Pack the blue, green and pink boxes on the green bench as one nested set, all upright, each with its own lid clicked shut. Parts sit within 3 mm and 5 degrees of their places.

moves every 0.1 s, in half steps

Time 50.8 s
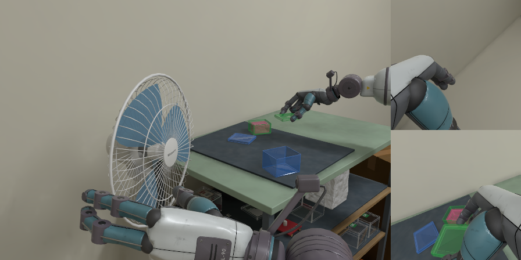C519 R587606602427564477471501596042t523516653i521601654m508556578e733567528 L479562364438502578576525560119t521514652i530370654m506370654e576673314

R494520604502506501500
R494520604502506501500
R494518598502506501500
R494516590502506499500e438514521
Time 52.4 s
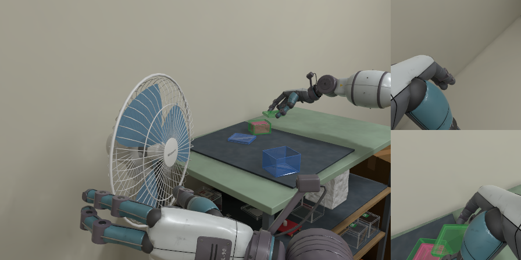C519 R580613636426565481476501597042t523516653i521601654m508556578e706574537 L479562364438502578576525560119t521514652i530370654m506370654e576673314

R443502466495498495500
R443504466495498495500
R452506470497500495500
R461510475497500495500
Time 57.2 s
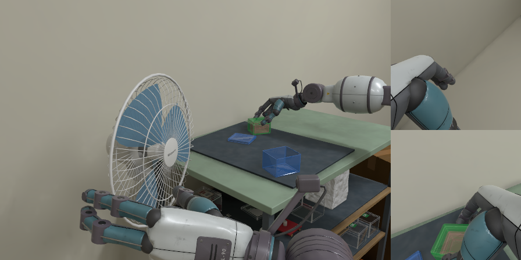C519 R564617627426564480475501597041t524517653i521601654m509556579e699576538 L479562364438502578576525560119t521514652i530370654m506370654e576673314

R499482502t500518498i502482498
R500482500t501516498i502484499
R501486498t501515498i502485499
Ri502486499
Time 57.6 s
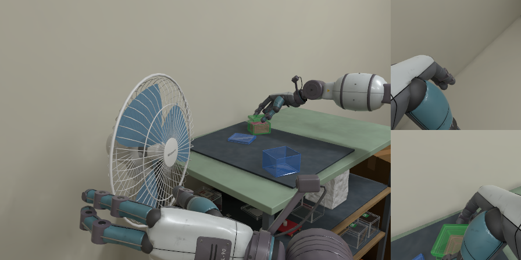C519 R564614627426564480475501597041t523516653i521601655m509556578e699575538 L479562364438502578576525560119t521514652i530370654m506370654e576673314

Rt501514499
Rt501513499i501487499
hold
Rt501513499
R502504501498500493500i501488499
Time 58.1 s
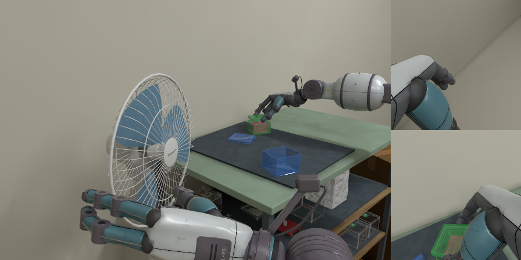C519 R564614627426564480475501597042t524516653i521601654m509556578e699575538 L479562364438502578576525560119t521514652i530370654m506370654e576673314

R502508499495500488500
R502510499496500491500
R500512500
R499510502
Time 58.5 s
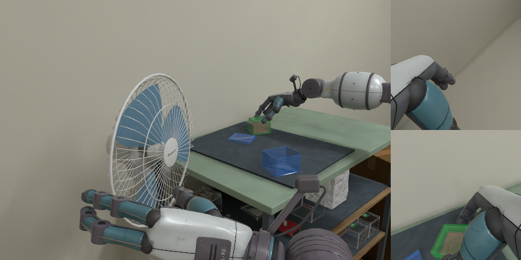C519 R564616626430568479475504597042t524516653i521601654m509556578e698575538 L479562364438502578576525560119t521514652i530370654m506370654e576673314

R496504501
R496500501
R496500501
R498502501501500502500
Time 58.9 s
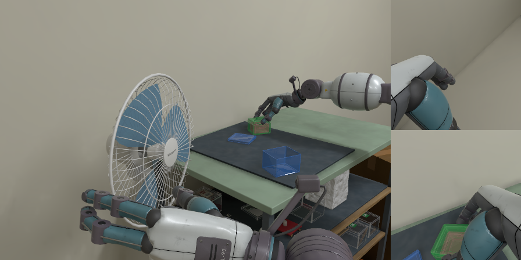C519 R564616627430568479475504597042t524516653i521601654m509556578e697575538 L479562364438502578576525560119t521514652i530370654m506370654e576673314

R500504500503500505500
R502506501505500505500t501512499
R502506499505500505500
R501506498503500505500
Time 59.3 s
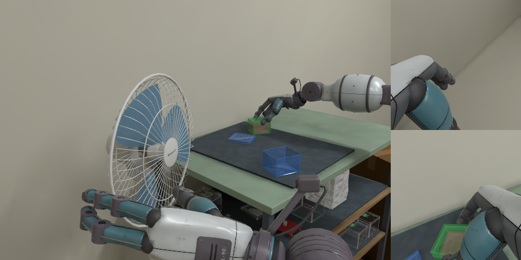C519 R563617627427566480475501597042t524516653i521601654m509556578e698576538 L479562364438502578576525560119t521514652i530370654m506370654e576673314

Rt501512499
hold
hold
R500506500t502521497i503480498m500500502
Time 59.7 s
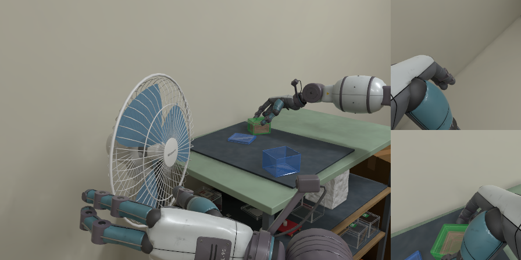C519 R564617627427565481475500597042t525516653i521601654m509556578e699576538 L479562364438502578576525560119t521514652i530370654m506370654e576673314

R500512500t502532494i504469495
R500516500t503535493i505466494m500500501
R500522500500500500500t502535493
R499528502
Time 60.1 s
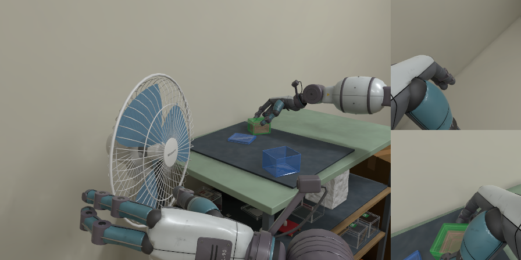C519 R564618627426565481475499597040t526518653i522601654m509555579e699577538 L479562363438502578576525560119t521514652i530370654m506370654e576673314

R499536502i504465493
R498540501t498534493m500501499
R498546501
R498548501
